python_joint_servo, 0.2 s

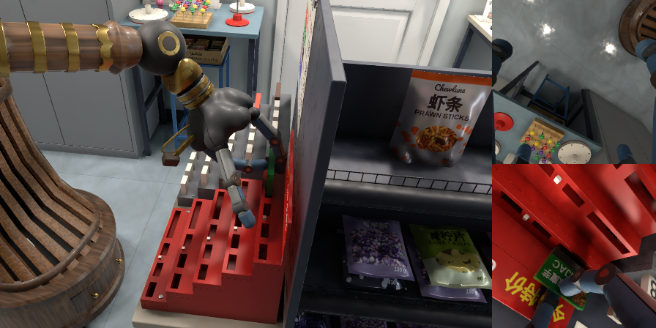R joints 39 85 -100 88 56 -52 -39, 919 -178 206, 60 11 -79, -19 98 0, 195, tips 0 -141 158, -11 0 160, 0 140 160, -31 0 185. L joints -9 100 80 117 -104 -95 -20, 426 613 403, 0 0 -100, 0 -100 0, 195, tips 0 110 179, 110 0 179, 0 -110 179, -110 0 179. Torso joints 381. Camera 1040 -727 665, -21 75 -62, 96 29 4
right.servo_j([0.687, 1.481, -1.748, 1.536, 0.981, -0.913, -0.680])
right.gripper.move(0.195)
right.move_thumb(0.000, -0.141, 0.158)
right.move_index(-0.011, 0.000, 0.160)
right.move_middle(0.000, 0.140, 0.160)
right.move_ring(-0.031, 0.000, 0.185)
left.servo_j([-0.156, 1.751, 1.388, 2.045, -1.812, -1.649, -0.344])
left.gripper.move(0.195)
left.move_thumb(0.000, 0.110, 0.179)
left.move_index(0.110, 0.000, 0.179)
left.move_middle(0.000, -0.110, 0.179)
left.move_ring(-0.110, 0.000, 0.179)
torso.move(0.381)

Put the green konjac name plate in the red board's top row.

right.servo_j([0.670, 1.494, -1.764, 1.543, 0.950, -0.948, -0.663])
right.move_thumb(0.000, -0.142, 0.158)
right.move_index(-0.013, 0.000, 0.159)
right.move_middle(0.000, 0.140, 0.161)
right.move_ring(-0.028, 0.000, 0.183)
